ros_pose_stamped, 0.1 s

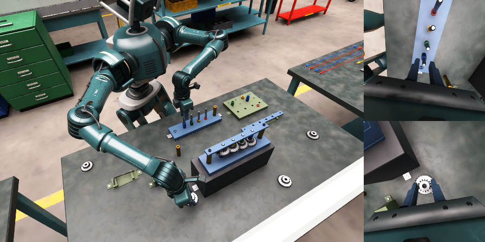R 554 -417 65, 23 24 -94, 72 -69 1, 33. L 335 -104 108, 1 1 -100, 85 -52 0, 25. Base. Camera 722 -667 779, -41 56 -72, 84 54 -6
right_pose: {position: {x: 0.5536, y: -0.4174, z: 0.0651}, orientation: {x: -0.906, y: -0.387, z: -0.156, w: 0.063}}
right_gripper: {position: 0.0329}
left_pose: {position: {x: 0.3348, y: -0.1043, z: 0.1081}, orientation: {x: -0.872, y: -0.489, z: -0.007, w: 0.002}}
left_gripper: {position: 0.0247}
base: {forward: 0.0000, left: 0.0000, turn_left: 0.000}

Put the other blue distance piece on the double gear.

right_pose: {position: {x: 0.5117, y: -0.4037, z: 0.0980}, orientation: {x: -0.903, y: -0.396, z: -0.154, w: 0.069}}
right_gripper: {position: 0.0000}
left_pose: {position: {x: 0.3560, y: -0.0676, z: 0.1295}, orientation: {x: -0.885, y: -0.466, z: -0.007, w: 0.005}}
base: {forward: -0.0001, left: 0.0002, turn_left: 0.000}
